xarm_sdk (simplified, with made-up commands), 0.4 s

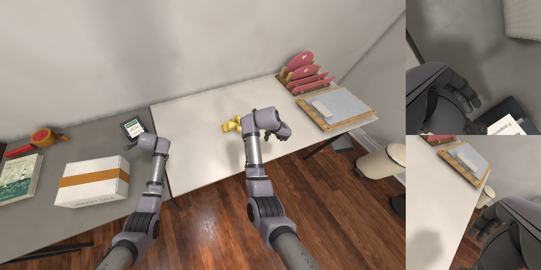R 603 -336 186, -7 -5 -100, 33 -94 2, 47, tips 15 16 124, 23 78 125, 5 78 125, -11 40 66, -27 38 59. L 648 339 92, 74 58 -34, 27 20 94, 23, tips 15 -28 125, 22 -66 126, 5 -66 126, -11 -40 66, -27 -37 60. Base. Head 0 58. Camera 229 0 807, 53 0 -85, 0 -100 0
right.set_servo_cartesian([603.4, -335.8, 186.5, 178.8, 4.5, 19.1])
right.set_gripper_position(418)
right.move_thumb(14.9, 15.6, 124.1)
right.move_index(23.3, 77.7, 125.0)
right.move_middle(5.0, 78.0, 124.8)
right.move_ring(-11.3, 40.1, 65.6)
right.move_little(-27.1, 37.7, 59.4)
left.set_servo_cartesian([647.7, 339.3, 91.8, 109.8, -0.2, 127.8])
left.set_gripper_position(203)
left.move_thumb(15.2, -28.0, 124.7)
left.move_index(22.1, -65.8, 125.6)
left.move_middle(5.0, -66.1, 125.6)
left.move_ring(-11.3, -40.0, 66.3)
left.move_little(-27.0, -37.5, 59.6)
base.move(0.0, 0.0, 0.0)
head.move(0.0, 58.0)

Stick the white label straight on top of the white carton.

right.set_gripper_position(419)
right.move_thumb(14.9, 15.3, 124.0)
right.move_index(23.4, 77.7, 125.0)
right.move_ring(-11.5, 40.1, 65.7)
right.move_little(-27.2, 37.9, 59.3)
left.set_servo_cartesian([673.9, 360.4, 80.5, 109.8, -0.2, 127.9])
left.set_gripper_position(202)
left.move_thumb(15.3, -27.8, 124.7)
left.move_index(22.0, -65.8, 125.7)
left.move_middle(5.0, -66.2, 125.7)
left.move_ring(-11.3, -40.0, 66.6)
left.move_little(-27.0, -37.5, 60.3)
base.move(-0.1, 0.1, 0.0)
head.move(0.2, 58.0)
